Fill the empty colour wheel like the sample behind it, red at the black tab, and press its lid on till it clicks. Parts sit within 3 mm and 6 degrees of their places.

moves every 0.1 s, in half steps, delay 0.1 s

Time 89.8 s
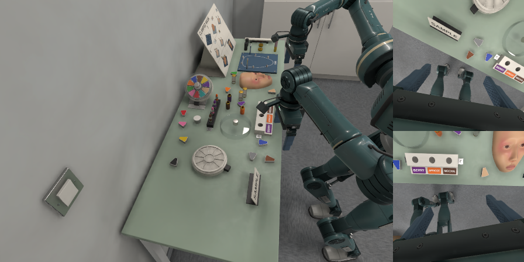C547 R591652474500600500502500600110e653597515 L558651381500600501500499600110e588615315

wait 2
R501500502500502500500
R501500506498508501500
R501498513498512501500
R503498516498516501500e516506506
R504500518496520502500e519510507
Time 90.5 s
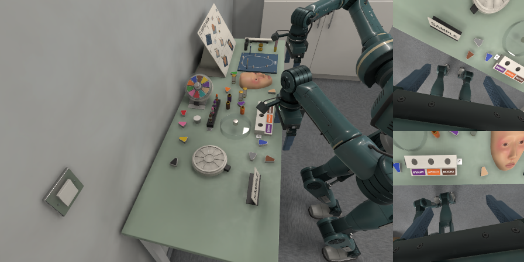C547 R591651475500600499507501600110e654598516 L558651381500600501501499600110e588615315

R505500520495522502500e519516509
R504502523495526502500e522520510
R504502524492530501500e523524512
R504504524491532500500e521528512
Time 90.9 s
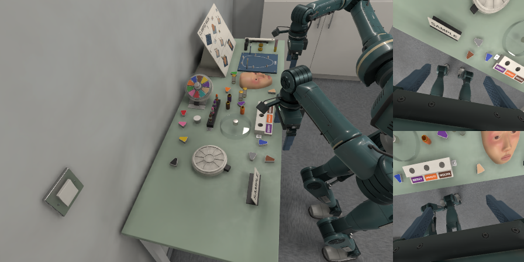C547 R592651479497600495524505597110e659601517 L558651381500600501501499600110e588615315

R504508523489534501500e521532512
R505510520488536499500
R504510518488538499500
R501514513486536498500e512544512
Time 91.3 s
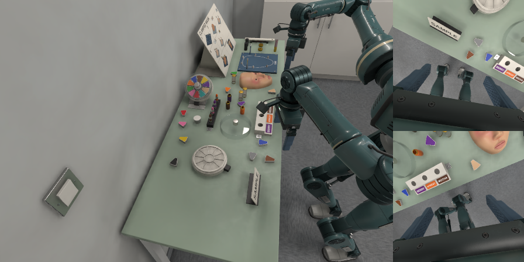C547 R593653484495599488549513586110e664608520 L558651381500600501501499600110e588615315

R499518507485536496500e505548511
R497518503486536493500e498550510
R494518496485534491500e495546509
R489520490485532491500e488546508
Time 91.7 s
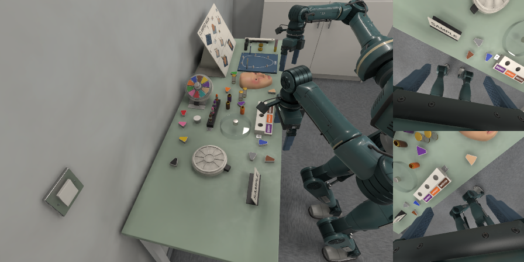C547 R592656486494597478571520567110e665619523 L558651381500600501501499600110e588615315

R484520485485532491500e478544505
R482516480487528491500e471540504
R481514473490526487500e465540501
R480512470492524486500e460532499 Le501498502
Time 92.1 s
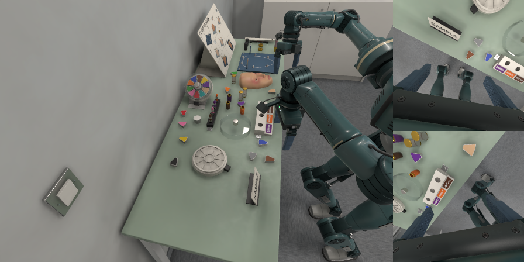C547 R589660483494595469586520546110e661628524 L558651381500600501501499600110e588615315

R476508467494522487500e455524498
R473502464499522487500e451516494 Le500502500
R475500465501520488500e451506494
R475498465504520489500e449504490
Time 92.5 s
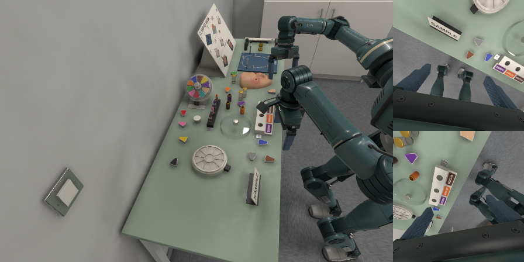C547 R584662476498594466595512529110e651634523 L558651381500600501501499600110e588614315

R477494469506518489500e451496489
R477490469508518490500e451486489
R480490472512516492500e455480488
R481488478513516494500e460478485 Le500502500
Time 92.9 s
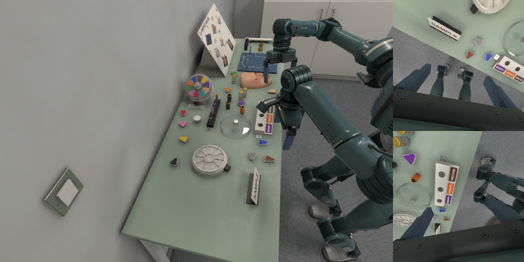C547 R579661468502595470599503515110e640633520 L558651381500600501501499600110e588614315

R482486480513518494500e465474485
R484484483515518495500e467470484
R485482487516516497500e471466485
R488482492515516500500e475468485
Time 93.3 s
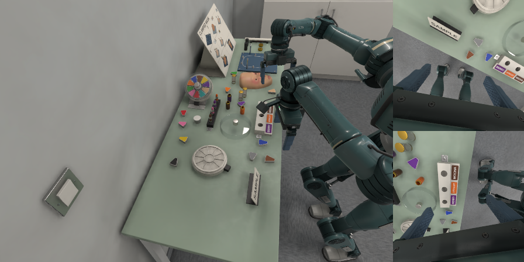C547 R575658464503598481600497502110e631627517 L558651381500600501501499600110e588615315

R489484494513514500500e481470487
R489486496513514500500e483468486
R491486500513512500500e489474490
R494486501512510501500e491478491
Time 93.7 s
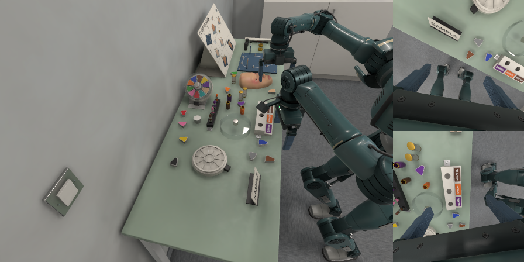C547 R572654462502600492599497490110e627620514 L558651381500600501501499600110e588615315

R496488500510510502500e492484493
R496492500507508501500e492486493
R496494500503504501500e498488496
R498498501503502501500
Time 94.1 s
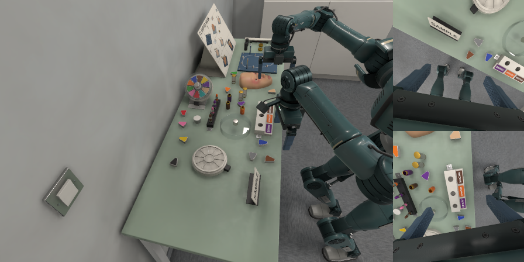C547 R571652462500600499598499483110e625616512 L558651381500600501501499600110e588615315

hold
R500500500500500500500
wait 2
B501500499
B507503496
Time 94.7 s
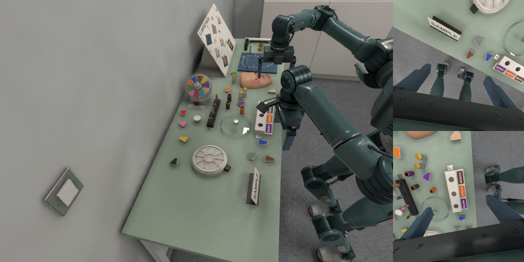C547 R571651463500600500598500482110e625615512 L558651381500600501501499600110e588615315

R500500500 B518508489
B529512482
B540516475
B548519470
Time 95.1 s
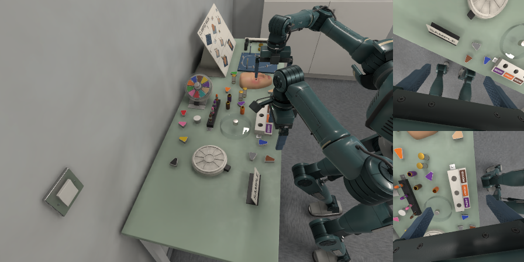C547 R566651463500600500598500478110e622615510 L551651382500600501504499600110e578615315

B554521467
B558523465
B559523464
B555521466
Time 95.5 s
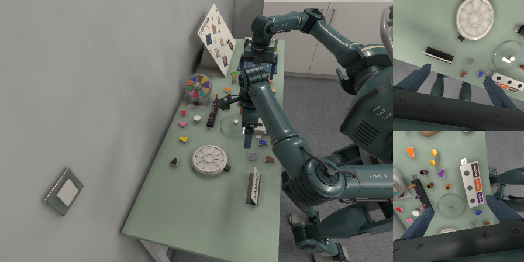C547 R550651465500600500595500469110e610615507 L527651386500600501514499599110e548615316

B551520468
B544518472
B536514477
B525510484
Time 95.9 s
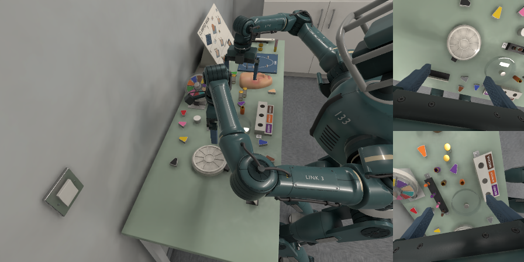C547 R535651469500600500591500459110e599615504 L504651392500600501524499597110e518615321

B513505492
hold
hold
hold
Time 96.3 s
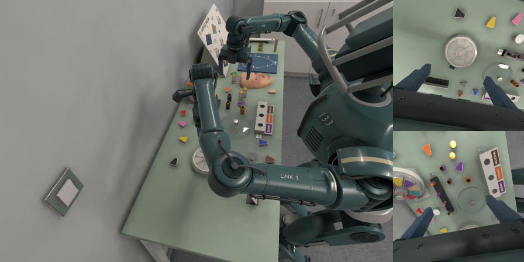C547 R530651470500600500590500457110e595615504 L496651395501600501526499596110e509615323

hold
hold
hold
R482510494500498500460 L496504480500500500460e501494479
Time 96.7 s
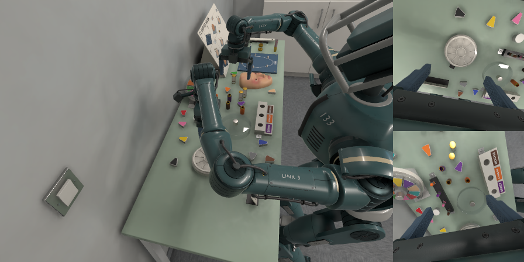C547 R531651470500600500590500457110e596615504 L497651395500600501526499596110e509615323

R459520487500490500460 L490508456500500500460e503486453
R434532479500470500460 L484512430500500500460e504496432
R416540476500450500460 L479516411500500500460e505512418
R403546474501432502461 L476520398499500498460e512516405
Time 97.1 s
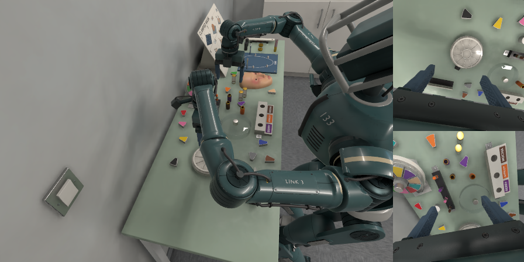C547 R522655468500600500594500467087e588615501 L495652386500600501526499596090e510613314

R398548470501420502500 L475522391499500498466
R395550470501414502500 L475522388
R394550468501412502500 L474520387
R396550469501412502500 L475520388
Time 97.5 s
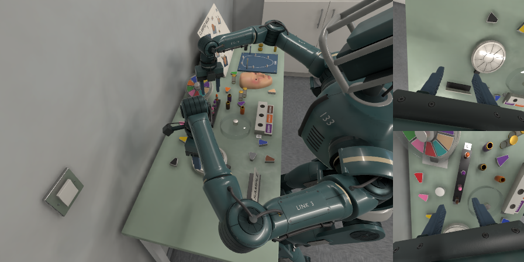C547 R500666461500600500597500524051e569619491 L490657362500600501526499596054e513618293

R398550470501414502500 L477520390
R405550472501426502500 L476520393
R413550476501440502500 L476520393
R442548486501462502500 L477518397
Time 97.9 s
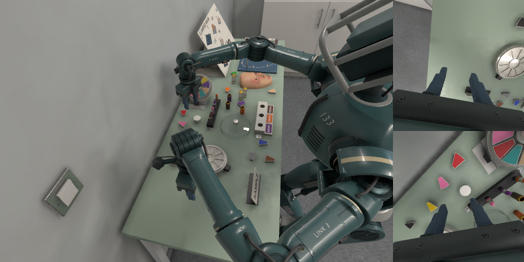C547 R478677454500600500565500576048e551625472 L484662338500600501527499596047e522623275

R471542493501482502500 L479518406
R489526499 L483514426
L488510448
R497500500 L493504472
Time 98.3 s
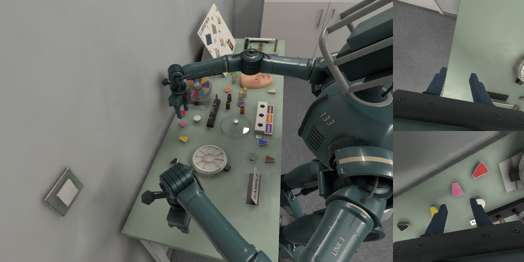C547 R469686452500600500549500587048e544630461 L480666317500600501527499596047e531626264

hold
L500500500
hold
hold
hold
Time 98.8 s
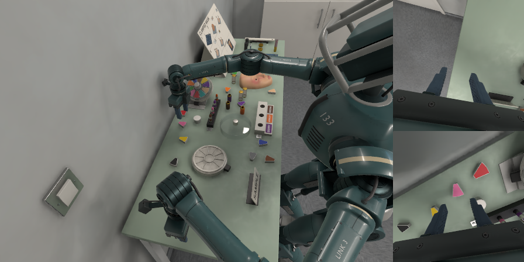C547 R469686452500600500550500587048e544630460 L479666313500600500526500596047e532627263

hold
L501500502
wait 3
R500520500
R500542500500498500500
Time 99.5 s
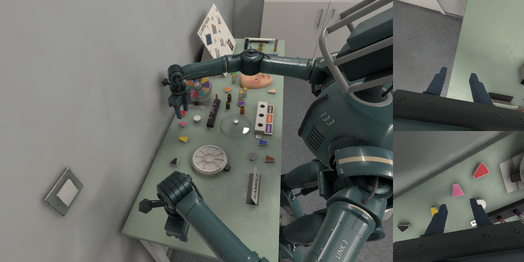C547 R469686452500600500550500587048e544630460 L479666314500600500526500596047e532627263

R499556498
R499560498
R500556500
R501544502
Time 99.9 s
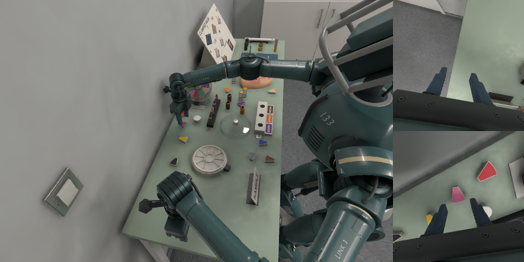C547 R469697451500600500549500587048e544636459 L479666314500600500526500596047e532627263

R500526500
R500510500
R500504500
hold
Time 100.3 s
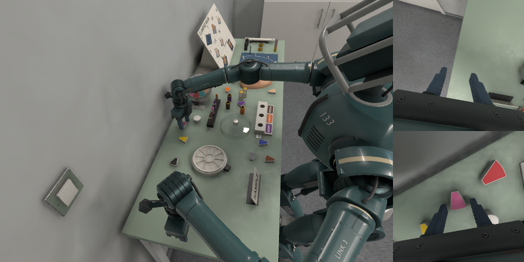C547 R469703452500600500549500587048e543639458 L479666314500600500526500596047e532627263

R500500500500500500481
hold
hold
hold
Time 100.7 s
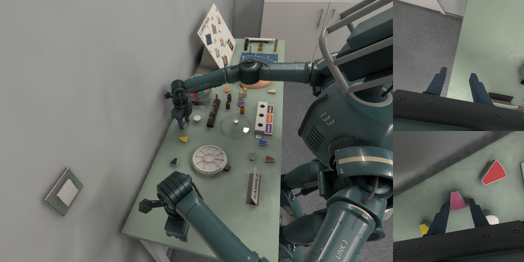C547 R469704452500600500549500587037e543639458 L479666314500600500526500596047e532627263

hold
hold
R500500500500500500493
R500500500500500500504
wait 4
R500478500
R499452498
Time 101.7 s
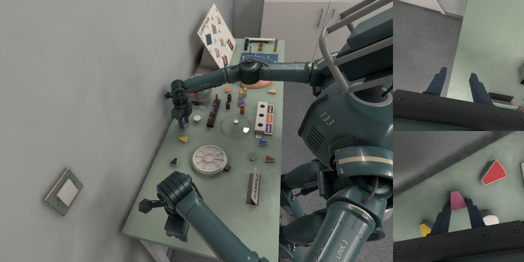C547 R469703452500600500549500587033e543639458 L479666314500600500526500596047e532627263

R502424490
R511408478499502498500
R523412453499508498500
R535428422497516497500
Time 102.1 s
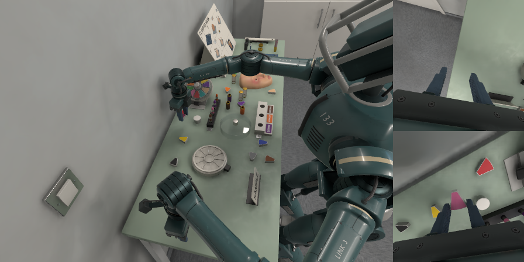C547 R471686448500600500550500586033e544631461 L479666314500600500526500596047e532627263

R544456402496526495500
R550482391495534494500
R553498389495538494500e496492493
R552500387493538495500e494492487
